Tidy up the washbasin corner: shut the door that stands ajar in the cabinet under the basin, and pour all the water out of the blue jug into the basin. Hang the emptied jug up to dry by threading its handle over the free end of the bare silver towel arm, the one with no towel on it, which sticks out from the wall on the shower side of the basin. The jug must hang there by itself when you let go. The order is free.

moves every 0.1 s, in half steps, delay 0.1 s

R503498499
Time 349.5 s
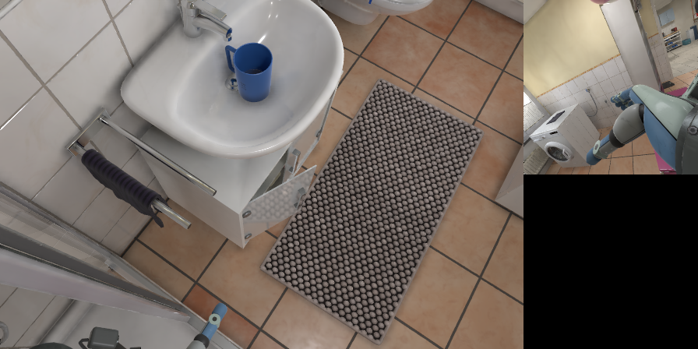C569 R493636249571533562568490427081t513490603i518589604m503590605r489590602l476588586e481629143

R521510513497492497500e491508489
R552528534491480489500e497506482
R571540546486472485500e522494484
R578544550484470484500
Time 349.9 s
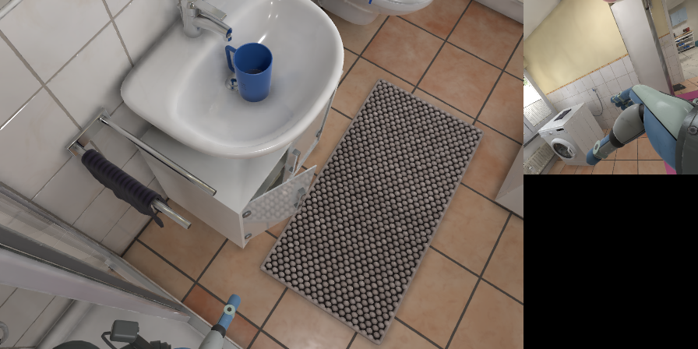C569 R500640254567532567573483434081t513490603i518589604m503590605r489590602l476588586e480630141

R577544550486470485500
R577544550486468485500
R578542550487468483500e552478508
R578542550487470483500
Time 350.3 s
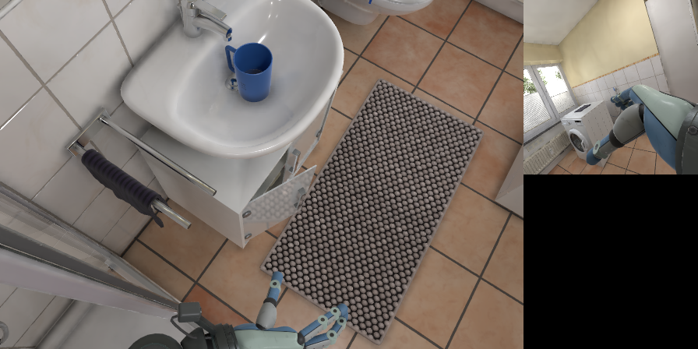C569 R516649265555533577583467455081t513490603i518589604m503590605r489590602l476588586e490626140

R577542550486470485500
R577542550486470485500
R576544552487470483500
R574546551487470483500
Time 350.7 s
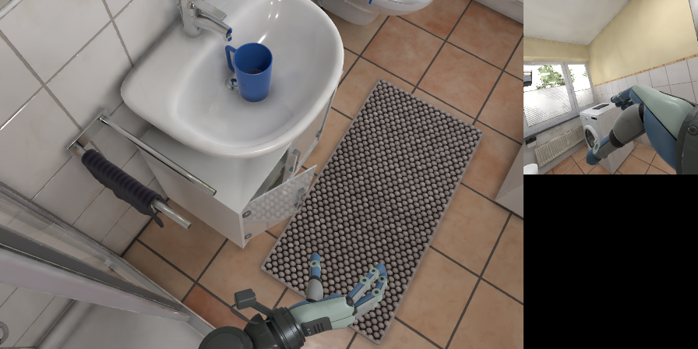C569 R532659277541536584586454478081t513490603i518589604m503590605r489590602l476588586e498622144

R568548549486470485500
R564552548486470485500
R559554546486470485500
R555558545486470485500
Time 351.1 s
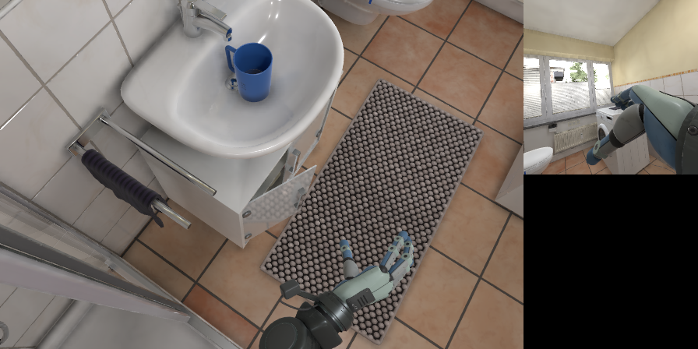C569 R545670288527541587582442502081t513490603i518589604m503590605r489590602l476588586e506618153

R547560542486472485500
R542562541488472486500
R538564539488472486500
R533568540488472486500
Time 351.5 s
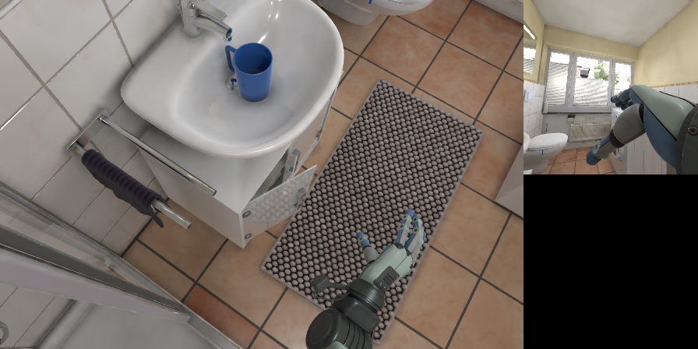C569 R554684298513548587572435525081t513490603i518589604m503590605r489590602l476588586e520614168

R528572538488472486500
R522574536488474486500
R518576535487474488500
R514578536487474488500e595522579
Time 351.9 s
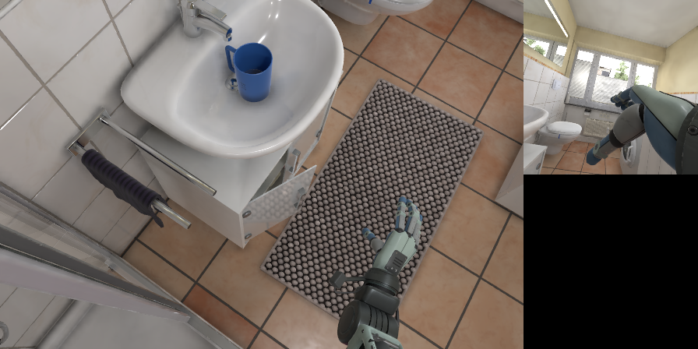C569 R559700306502556583557431545081t513490603i518589604m503590605r489590602l476588586e537615185

R508580534490474486500
R502584532490474486500
R497588530489476488500
R493592529487476488500
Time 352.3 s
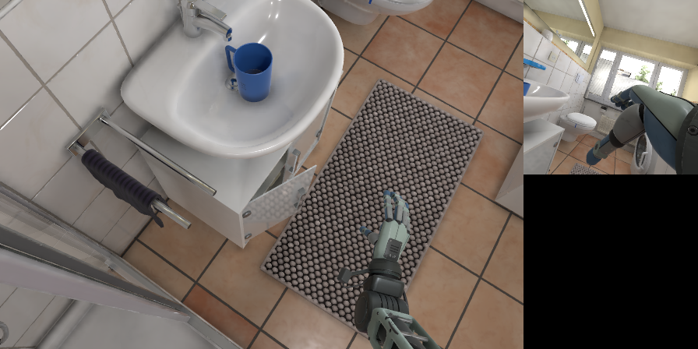C569 R560719314493563577540431560081t513490603i518589604m503590605r489590602l476588586e557621202

R487594527487476488500e577554575
R483594526489476488500
R483596526489476488500
R483598528489476488500
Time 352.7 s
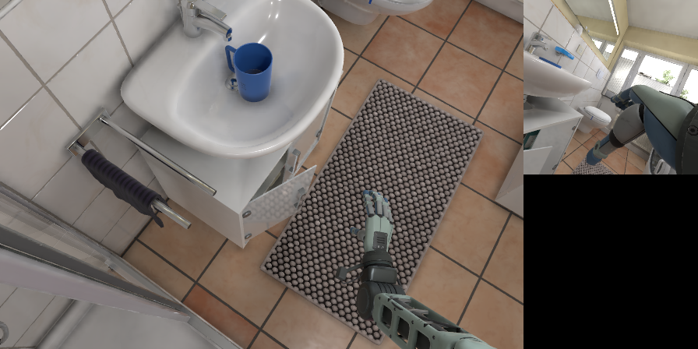C569 R557740320486571569522434572081t513490603i518589604m503590605r489590602l476588586e573632218

R481598527489476488500
R483596526489476488500e543570564
R483598528488476486500e539572563
R483596528488476486500
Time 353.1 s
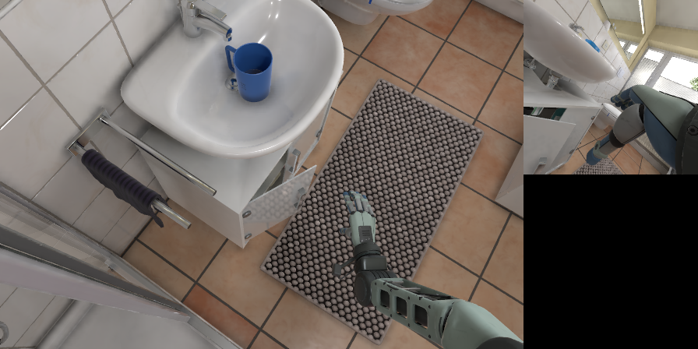C569 R553762326481578560502439580081t513490603i518589604m503590605r489590602l476588586e583647234

R481596527489476488500
R483596528489476488500
R480598529487476488500
R483594528487478488500e511574552
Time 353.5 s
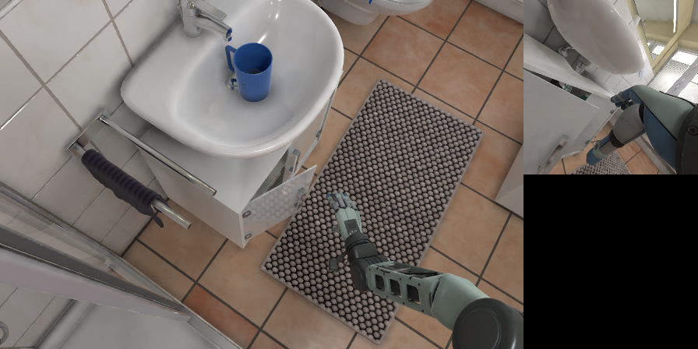C569 R549781332479584550484446583081t513490603i518589604m503590605r489590602l476588586e588663247

R481594527489476488500
R481598527490476486500
R480592529489478488500
R478582535490480491500
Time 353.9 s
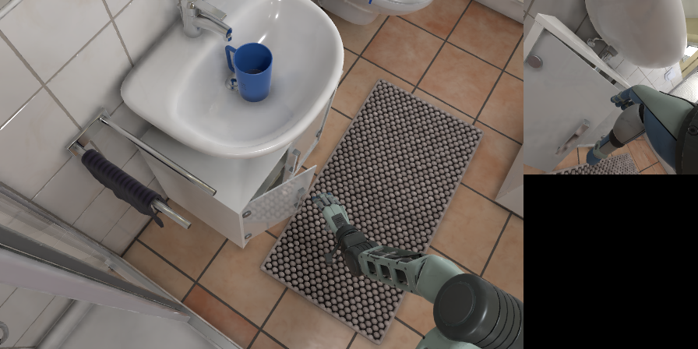C569 R545803338480590539464456583081t513490603i518589604m503590605r489590602l476588586e589680259

R471568545494486492500
R465546556497494495500
R471522545
R487506521
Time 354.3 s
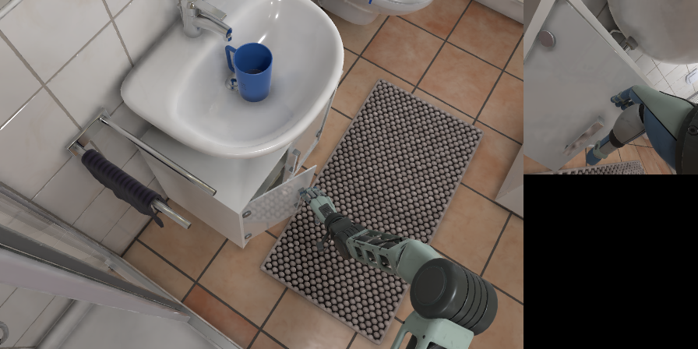C569 R538819349481593532453463580081t513490603i518589604m503590605r489590602l476588586e585694268

hold
R501496498
hold
hold
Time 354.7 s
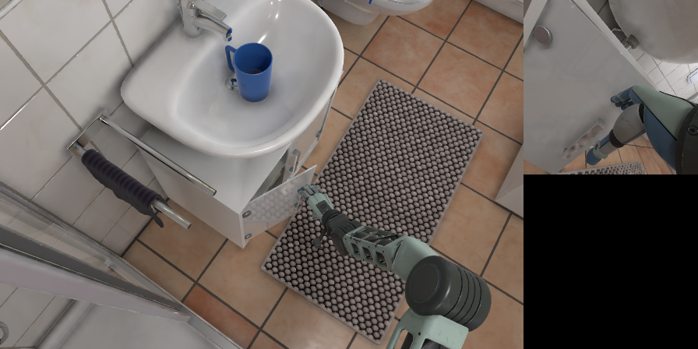C569 R538820350481593532454463580081t513490603i518589604m503590605r489590602l476588586e584696269

hold
R501494498
hold
R501494498
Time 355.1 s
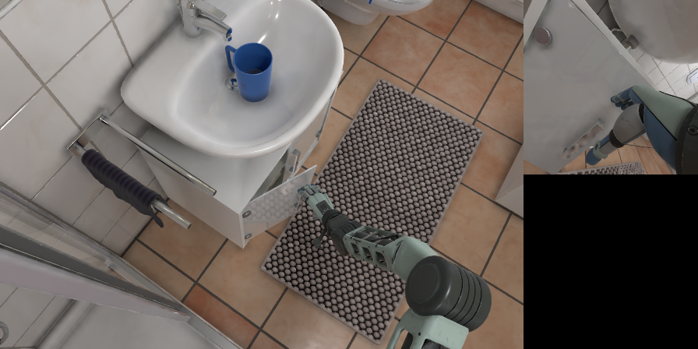C569 R538819350482593532454463580081t513490603i518589604m503590605r489590602l476588586e584695269

hold
hold
R493498521
R484498543
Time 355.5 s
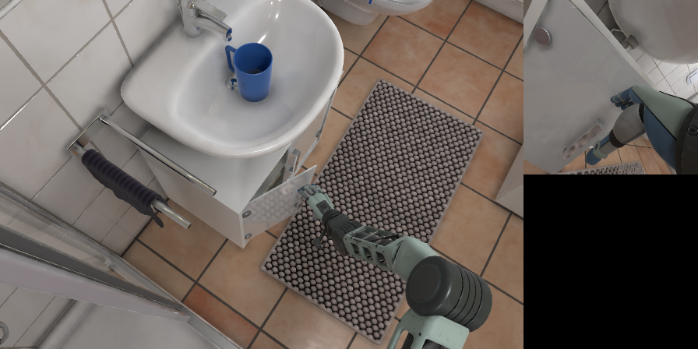C569 R538819351482593532454463580081t513490603i518589604m503590605r489590602l476588586e584695269

R477498552
R478496550
R480498544e489526513
R477498539
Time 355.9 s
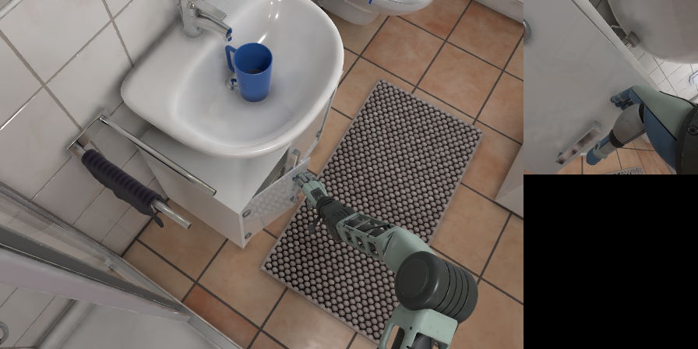C569 R533819362481593532454463580081t513490603i518589604m503589605r489590602l476588586e580699272

R475496532
R472496527
R476496524
R474496521
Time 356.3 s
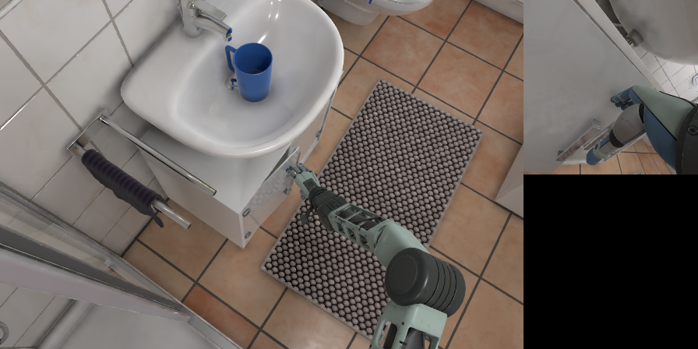C569 R528819368481593532454463580081t513490603i518589604m503589605r489590602l476588586e577703275

R483496513
hold
hold
hold
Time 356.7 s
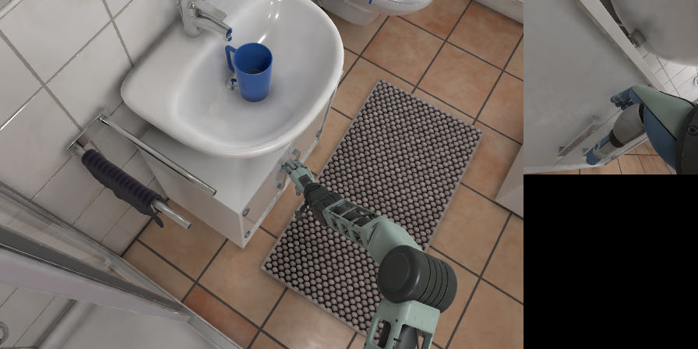C569 R525819371481593532454463580081t513490603i518589604m503589605r489590602l476588586e574705276

R521462481500506506500
R541426463501510511500
R552408456500512513500
R545412458500514513500
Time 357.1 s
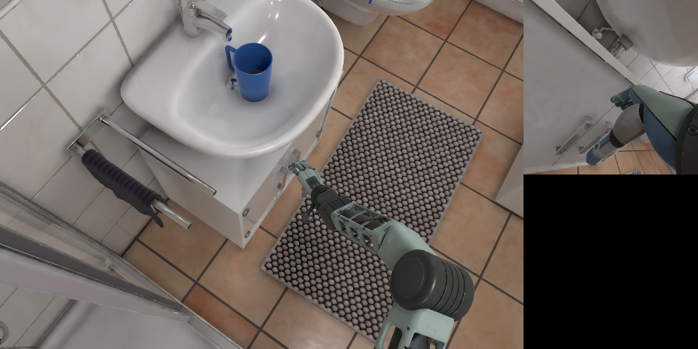C569 R530810366479592534460460582081t513490603i518589604m503589605r489590602l476588586e578697273

R541414465500516515500
R534416471501516517500
R530416478500520519500
R519416485500522521500
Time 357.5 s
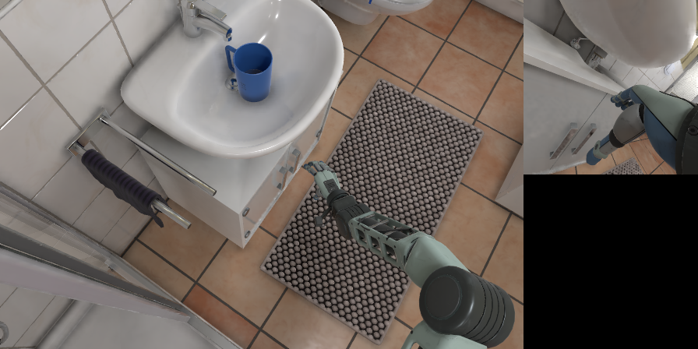C569 R539791359472589537475456586081t513490603i518589604m503589605r489590602l476588586e584681263

R513418494501524523500
R512420495500526525500
R509418497500528525500
R509418497500528525500
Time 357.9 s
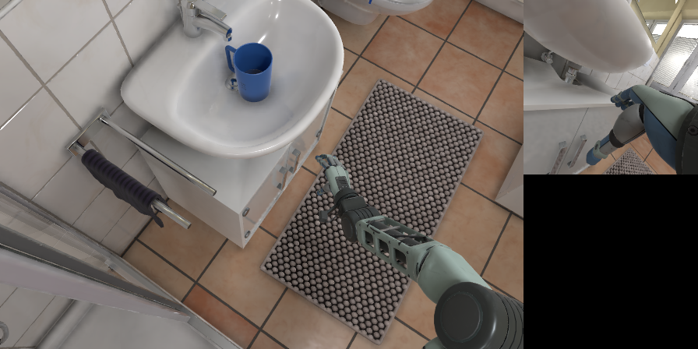C569 R541776358465584542496454589081t513490603i518589604m503589605r489590602l476588586e585669255

R509418497502526526500e494454467
R509420497500526525500e492456466
R509418497500528525500
R507416498500528525500
